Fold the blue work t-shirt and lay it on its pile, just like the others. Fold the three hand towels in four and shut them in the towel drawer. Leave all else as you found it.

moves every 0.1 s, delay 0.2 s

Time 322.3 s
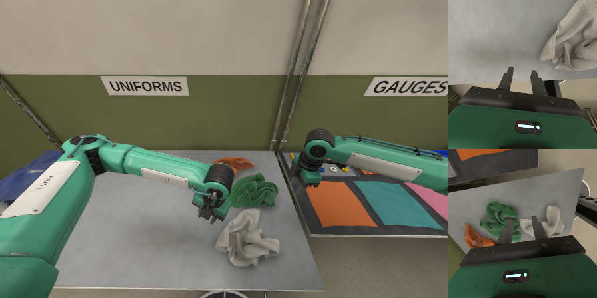C540 R569625332500600499500499400040e646565282 L487636308474597502590525465039e413573326 E500540

R502519510 L528535492505485508497
R503520510 L529537491505484507500e549517500
R503518510501500499500 L527535492505486507500e549510498
R501511506 L516522495504491504500e531505498
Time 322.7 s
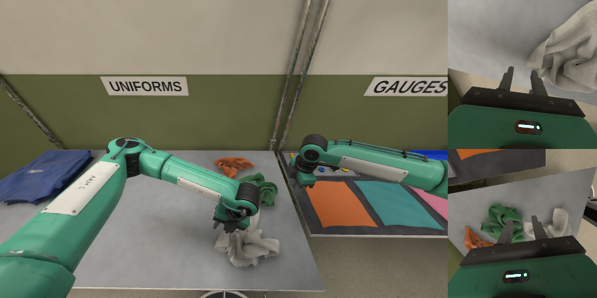C540 R570633337499600499500499400040e645568283 L500651304462593501592537488036e436580327 E500540

hold
hold
hold
hold
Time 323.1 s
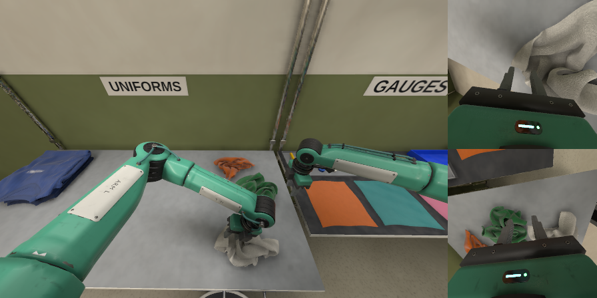C540 R570638339500600500500500400040e643569284 L505659303457590500590543500036e443581327 E500540

hold
R500499500 L500500500
R499499501 L499500501
L499500500
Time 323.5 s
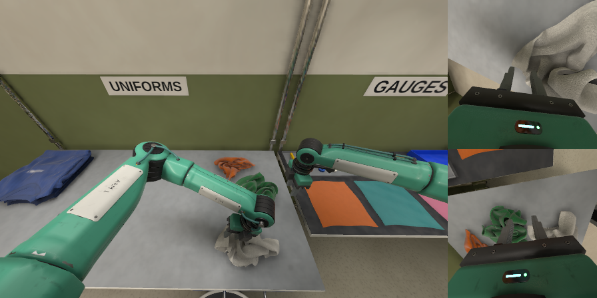C540 R570638339500600500500500400040e644569284 L505659303458591500591542500036e443581327 E500540

R499499499
hold
hold
L497508498
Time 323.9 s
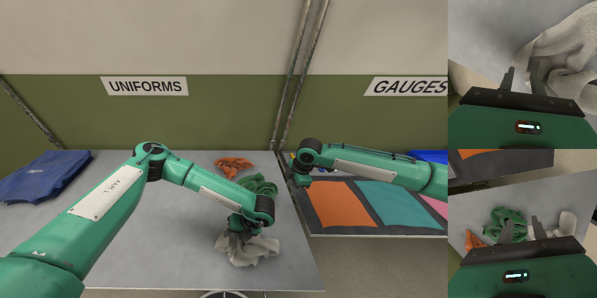C540 R571638340500600500500500400040e644569284 L506659303458591500591542500036e443581327 E500540

L496517497
L494520496
L493520496
L492520497
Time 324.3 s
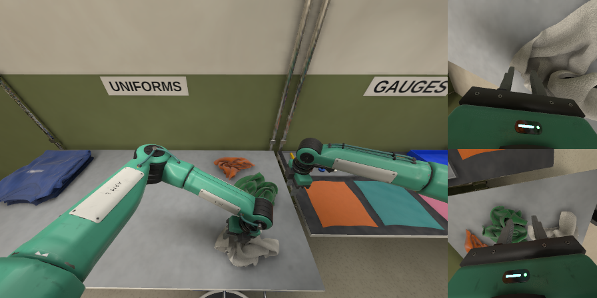C540 R571638340500600500500500400040e644569284 L504665303458591500591542500036e443585326 E500540

L491517498
L494510498
L497503499
hold
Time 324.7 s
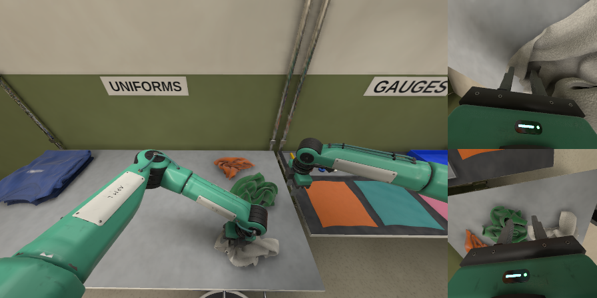C540 R571638340500600500500500400040e644569284 L501672302458591500591542500036e442589325 E500540

hold
hold
hold
L498500499500500500495
L497501499500500500489
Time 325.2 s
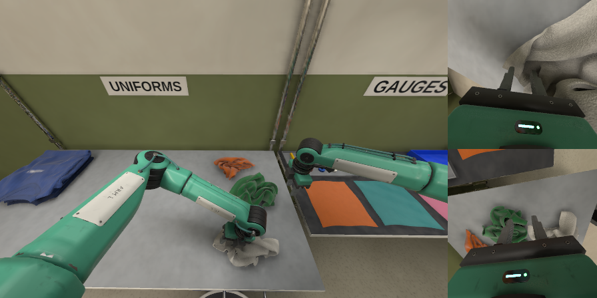C540 R571638340500600500500500400040e644569284 L501672302458591500591542500036e441589325 E500540

L497501499
L498500499500500500494
L498500499
L497501499500500500494
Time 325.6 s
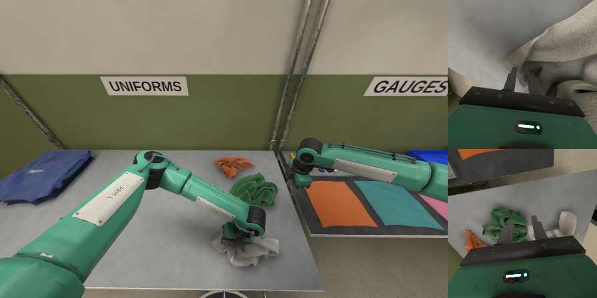C540 R571638340500600500500500400040e644569284 L501673302458591500591542500019e441589325 E500540

L497501499
L497501499
hold
L499500499500500500494
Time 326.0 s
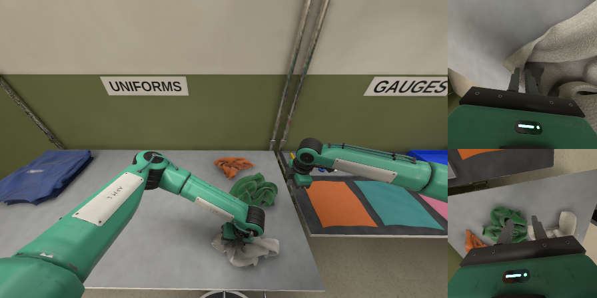C540 R571638340500600500500500400040e644569284 L500673302458591500591542500013e440589325 E500540

L499499499500500500494
L499499499500500500495
hold
hold
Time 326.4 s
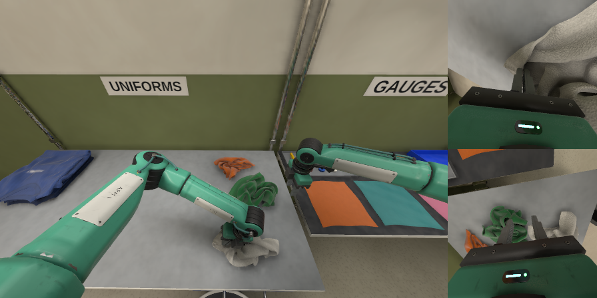C540 R571638340500600500500500400040e644569284 L500674302458591500591542500002e440589325 E500540

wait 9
R484506498 L498496499500500496500
R469513497 L498493499500500492500
R463517496 L497491500500500490500
R465518496 L497490500500501490500
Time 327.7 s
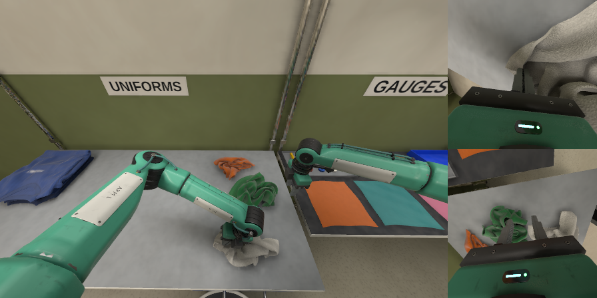C540 R566640340500600500500500400040e640571289 L499673302461592500592539500002e436588326 E500540

R467520494499501500500 L498489501500502489500
R471520494498501501500 L498490500500504489500
R482512496 L498494500500503493500
hold
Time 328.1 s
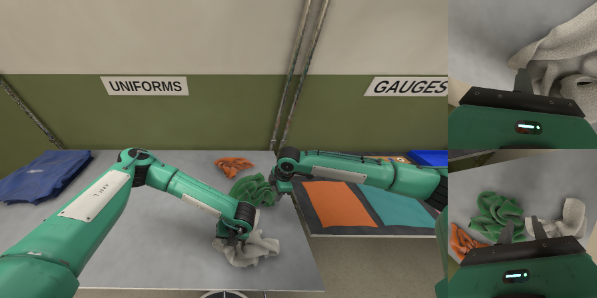C540 R552648338500600499500499400040e632577297 L499668303476597501597524498000e426585326 E500540

hold
R500499499 L502496499500499496518
L504493500500498492536
L504492500500497490500
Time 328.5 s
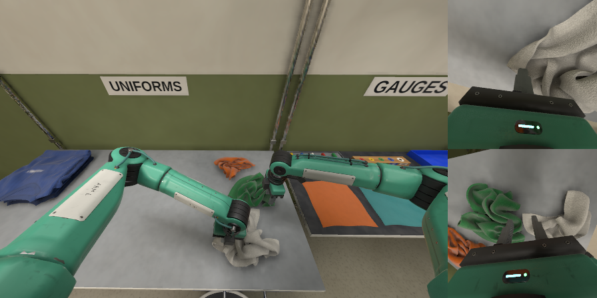C540 R550650337500600498499498400040e631578298 L499667303480598501598520496000e424585325 E500540

L504493500500497490500
L503496500500498494500
hold
hold
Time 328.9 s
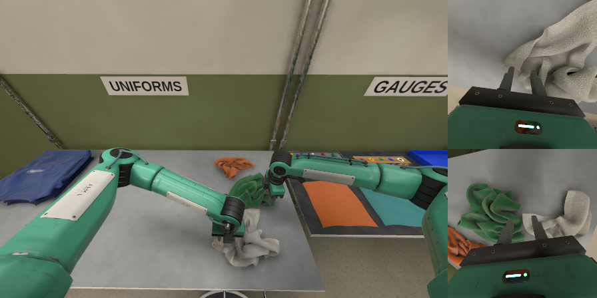C540 R550650338500600498499498400040e632578298 L501665303494600500600506500036e418586324 E500540

L499499499
L498500499500501500500
L494503500500506499500
L491506501500512499500
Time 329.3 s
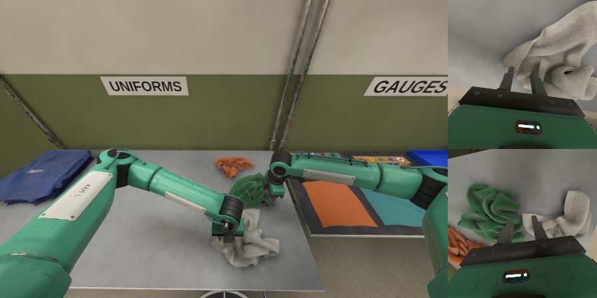C540 R550650338499600498500498400040e631578298 L501664303494600500600506500036e417586324 E500540

L491508501500515499500
L493509500500515499500
L495510500500513499500
L497511499500510499500
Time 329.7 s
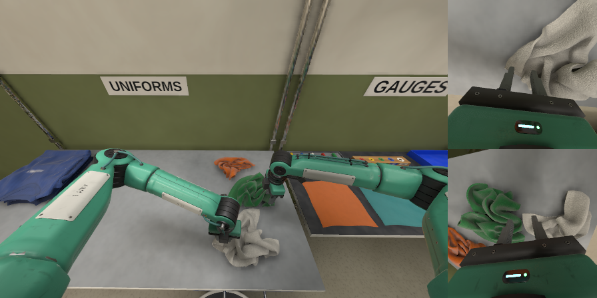C540 R550650338500600498499498400040e631578298 L498668304496600501598504482036e415585324 E500540

L498512499
L499513498
L499508498
hold
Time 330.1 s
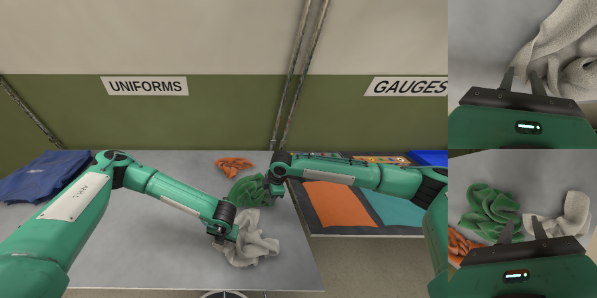C540 R550650338500600498499498400040e631578298 L497673304497600501596503471036e414588323 E500540

L499499499500500500497
L499499499500500500496
hold
hold
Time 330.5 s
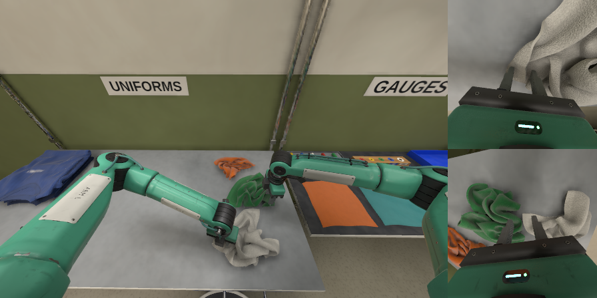C540 R550650338500600498499498400040e631578298 L497674303497600501596503471032e414588323 E500540

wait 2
L500500499
L500501499500500500503
L499502499
hold
L499501499500500500497
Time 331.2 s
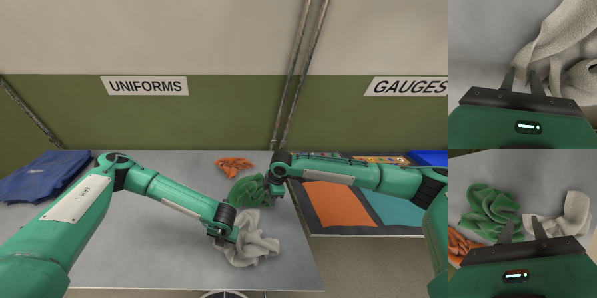C540 R550650338500600498499498400040e631578298 L497675303497600501596504471035e414589323 E500540

L499501499
hold
L499501500500500500497
L498501500
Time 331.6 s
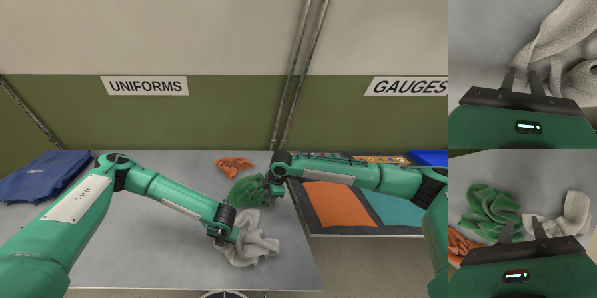C540 R550650338500600498499498400040e631578298 L497675304496600501596504471032e414589323 E500540

L497500500500500499495
L496500500
L496501500501500500495
L496501500
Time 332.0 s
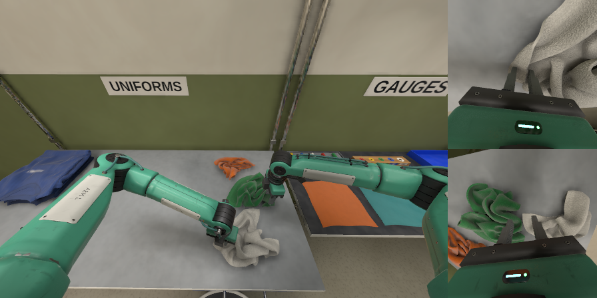C540 R550650338499600498499498400040e631578298 L497675304497600501596503471025e413589323 E500540

L496501500500500500495
L496501500
L496501500500500500494
L495501501
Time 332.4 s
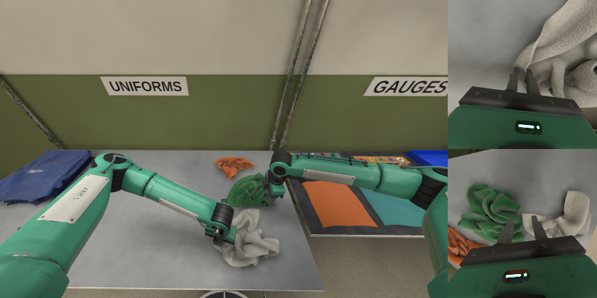C540 R550650338499600498499498400040e631578298 L496675304497600501596503471017e412588323 E500540

L496501501500500500494
L497501500500500501494
hold
hold
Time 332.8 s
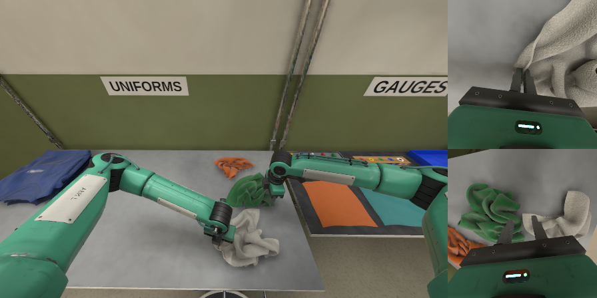C540 R550650338499600498499498400040e631578298 L495675305497600500596503471007e411588322 E500540

L498501499
hold
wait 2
L495489500500503498500
L491479500500506497500
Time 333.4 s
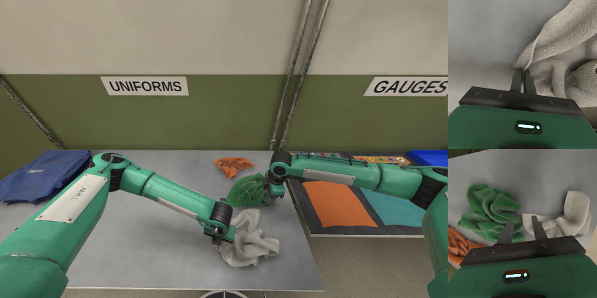C540 R550650338499600498500498400040e631578298 L495675304497600500596503471007e411588322 E500540

L486478499500511497490
L482482497500515499500
L477485497500517500500
L473487497500517500500
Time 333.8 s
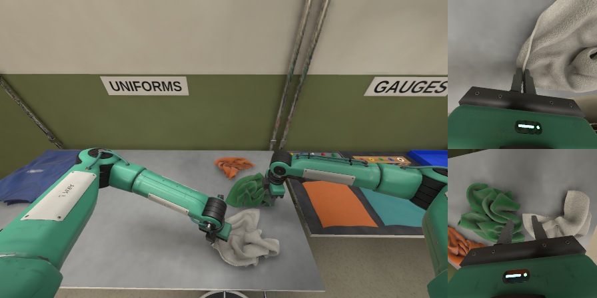C540 R550650338500600498500498400040e632578298 L489667304500600501590500457005e404581322 E500540

L471490497500516500500e473481492
L470494496500516500500e475482491
L471496496500515500500
L472498496499514501500
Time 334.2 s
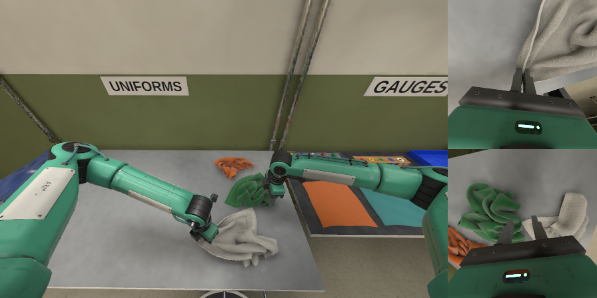C540 R550650338500600498499498400040e632578298 L478663303501600501577500436005e393573318 E500540

L473498497499513501500
L472498496500513500500
L471499496500513500500
L473499496500512500500e477488485
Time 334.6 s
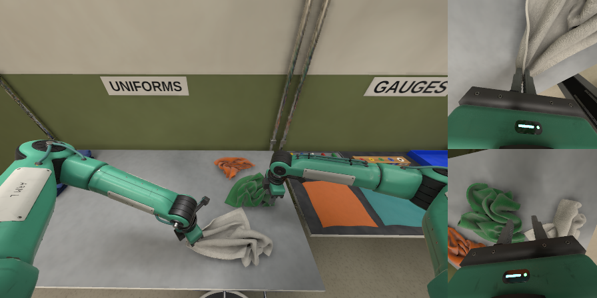C540 R550650338499600498500498400040e632578298 L466662302500600500562500422005e382569312 E500540

L483499497500507501500
L495499498500503501500
hold
hold
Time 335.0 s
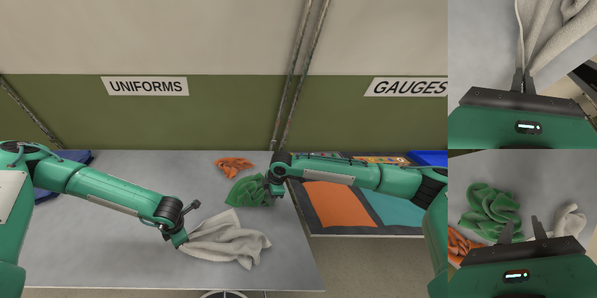C540 R550650338500600498499498400040e632578298 L458662301500600500553500415005e376566309 E500540

hold
hold
hold
R479500499500500500503
R458500499
